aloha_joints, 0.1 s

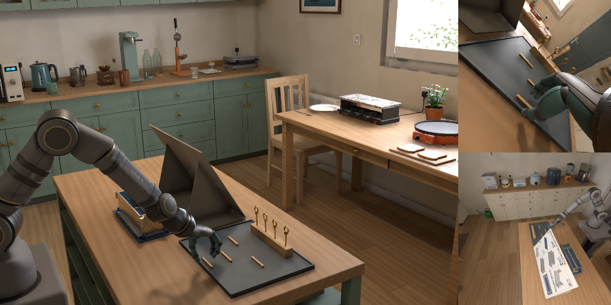R joints 19 32 8 112 -51 -6 39, 549 -59 35, 7 0 -100, 100 0 7, 32, tips 12 17 105, 18 62 105, 4 61 105. Torso joints 577. Base. Camera 66 -1125 716, 45 84 -31, 87 -48 -4
[0.328, 0.553, 0.148, 1.956, -0.891, -0.101, 0.685, 0.40, 0.012, 0.017, 0.105, 0.018, 0.062, 0.105, 0.004, 0.061, 0.105, 0.577, 0.000, 0.000, 0.000]

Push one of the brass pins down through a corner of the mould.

[0.554, 0.655, 0.494, 1.746, -0.959, 0.085, 0.679, 0.40, 0.012, 0.017, 0.105, 0.018, 0.062, 0.105, 0.004, 0.061, 0.105, 0.577, 0.000, 0.000, 0.000]
